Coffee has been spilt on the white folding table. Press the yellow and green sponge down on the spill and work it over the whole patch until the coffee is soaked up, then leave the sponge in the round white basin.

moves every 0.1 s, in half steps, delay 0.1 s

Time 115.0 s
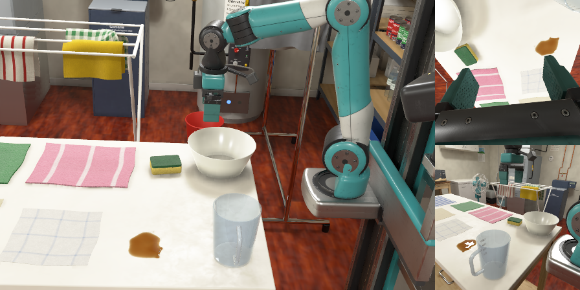C529 R508644554500600500505500400094e579567536

hold
R493514512
R483534532500496500500
R473554552500494500500
R468566565500494500500
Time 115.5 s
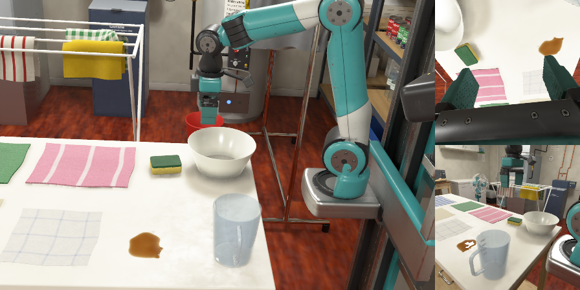C529 R505649559500600500507500400094e575568537

R463574571500494500500
R461574571500492500500
R460572568502490501500
R458574572502490501500
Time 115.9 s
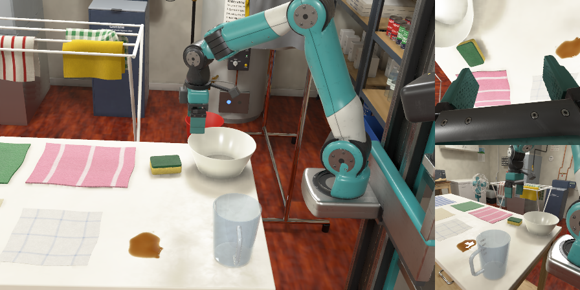C529 R497665574501600500512499401094e560573546

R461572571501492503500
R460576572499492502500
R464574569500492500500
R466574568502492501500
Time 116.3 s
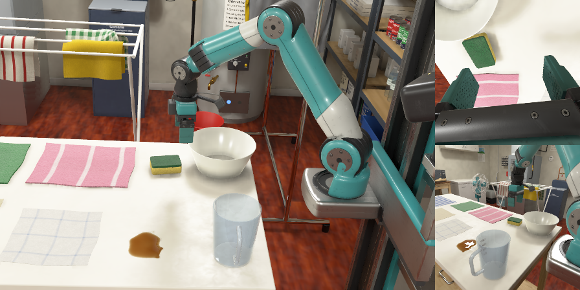C529 R489681589500600499519499402094e546584557

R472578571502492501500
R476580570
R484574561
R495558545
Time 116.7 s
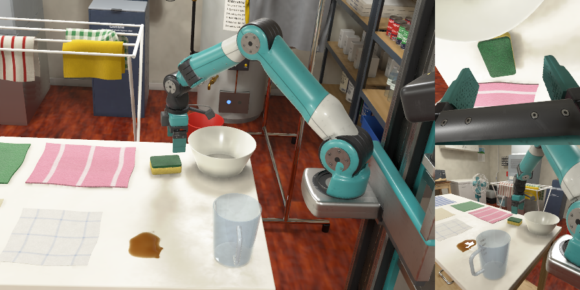C529 R483698604501600500523500403094e536599569

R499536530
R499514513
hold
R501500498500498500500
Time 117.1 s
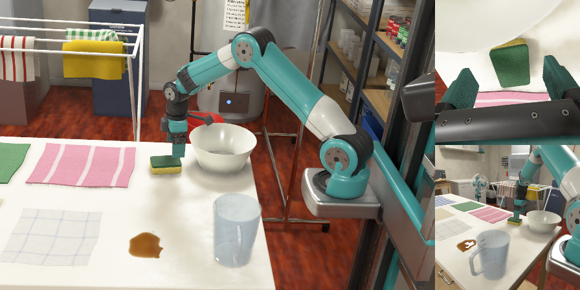C529 R483705610500600500523500403094e533606574

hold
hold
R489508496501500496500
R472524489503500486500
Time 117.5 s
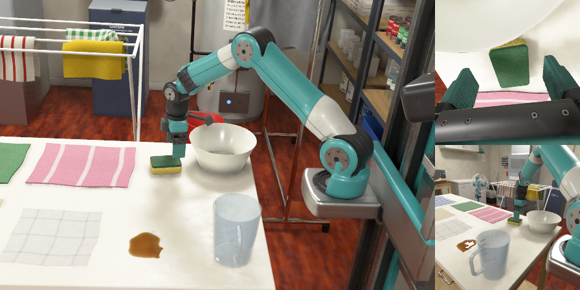C529 R483705609500600500524500403094e533606574

R463542485505500483500
R467552487505500483500
R478554491503500488500
R489548496
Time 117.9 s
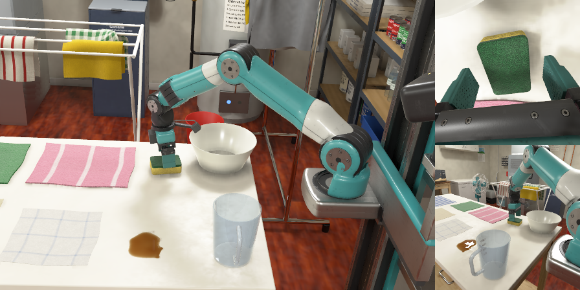C529 R476714607513599503524500403094e524617572

R498530499
R500512500
hold
R500500500500500500460
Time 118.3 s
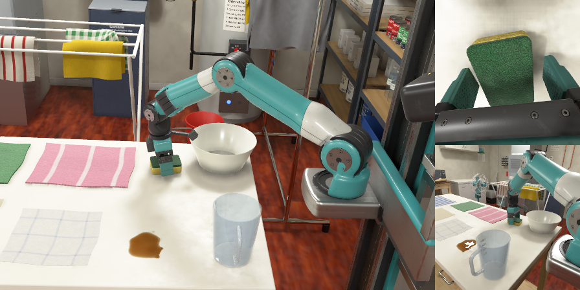C529 R475720607513599503524500403094e521623572

R500500500500500500460
R500500500500500500467
hold
hold
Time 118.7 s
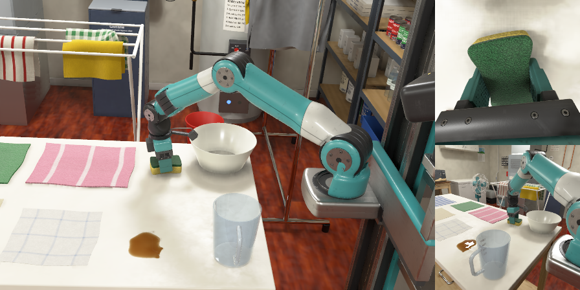C529 R475720607513599503524500403054e521623572

hold
R500474485
R496446466
R495430444
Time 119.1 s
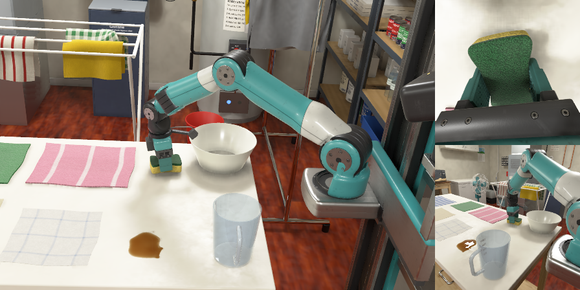C529 R475716604513599503524500403053e522621571

R492432428
R491444415
R489460403
R490478397
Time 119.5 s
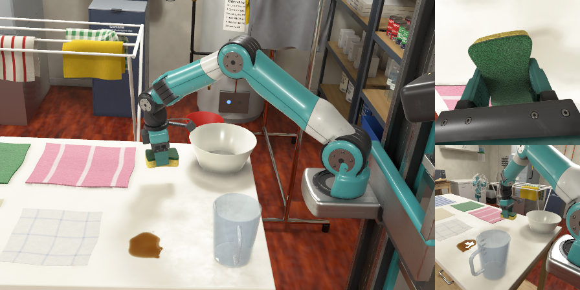C529 R473703588513599503524500403053e524608562

R489490394
R490502397
R491508393
R490512395
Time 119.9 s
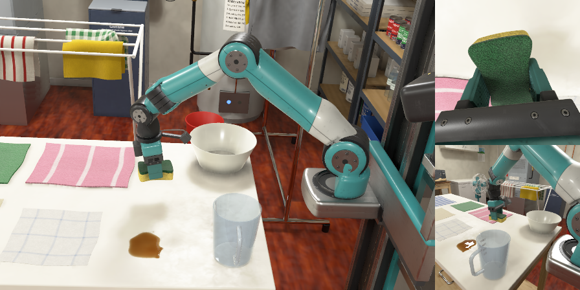C529 R471702565513599503524500403053e523603550

R489516394
R488522396
R490526397
R490530401
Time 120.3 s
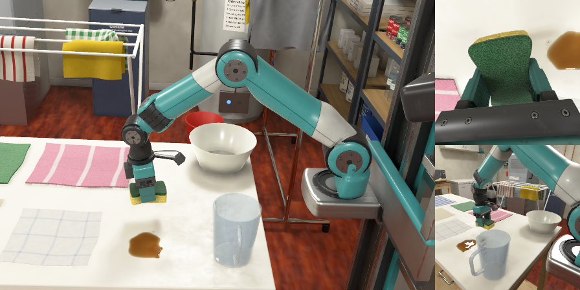C529 R468705542513599503524500403053e521604538

R491536404500500500500
R492534423
R495528444
R497518471
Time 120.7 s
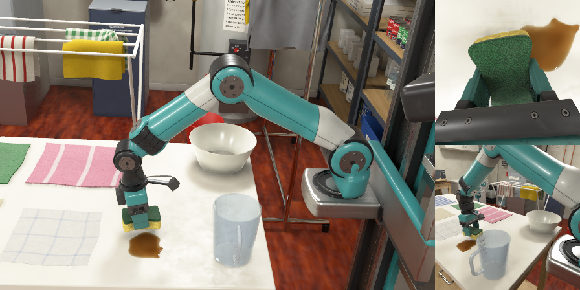C529 R466713524513599504524500403053e517610527

R499506491
hold
hold
hold
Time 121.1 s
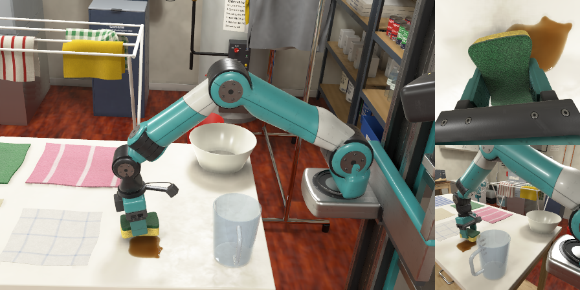C529 R466714521513599503524500403053e516611525

R500518500
R500534500
R500532500
R500522500
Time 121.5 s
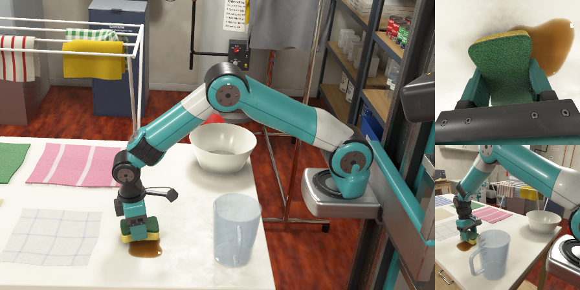C529 R466719521514599503524500403053e515614524

R503512493
R504506484
R508506469
R512506455
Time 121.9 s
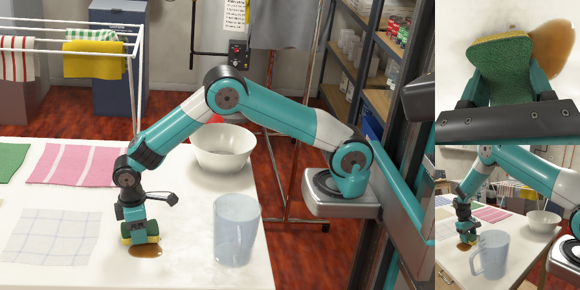C529 R466720520513599504523500403053e515615524

R515504446
R516504444
R516504444
R514504450
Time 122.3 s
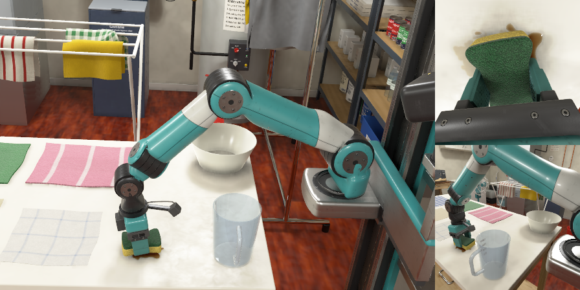C529 R469720509513599504523501403053e516615518

R516504461
R516504476
R515504495
R510504513
